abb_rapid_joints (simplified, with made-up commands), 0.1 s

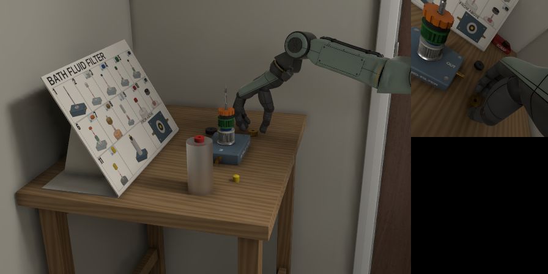R joints 17 10 91 11 -66 -19, 634 -107 29, -1 0 -100, 100 1 -1, 37, tips 20 28 149, 27 85 150, 6 85 150, -16 85 145. Torso joints 770. Base. Camera 223 1148 522, 38 -85 -37, -92 -40 -2
MoveAbsJ [16.5,10.2,90.8,11.2,-66.0,-18.5], v10, fine, tool0;
g_MoveTo 37.3;
Set_thumb [19.7,28.5,149.0];
Set_index [26.9,84.7,150.4];
Set_middle [5.6,85.0,150.4];
Set_ring [-15.8,85.5,145.3];
Set_torso [770.4];
Set_base [0.0,0.0,0.0];

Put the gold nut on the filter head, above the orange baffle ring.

MoveAbsJ [16.5,10.0,89.7,11.3,-64.6,-18.8], v80, fine, tool0;
g_MoveTo 33.1;
Set_thumb [19.6,31.5,149.0];
Set_index [26.9,80.7,150.4];
Set_middle [5.6,82.0,150.4];
Set_ring [-15.8,83.5,145.3];
Set_base [-0.1,0.0,0.0];
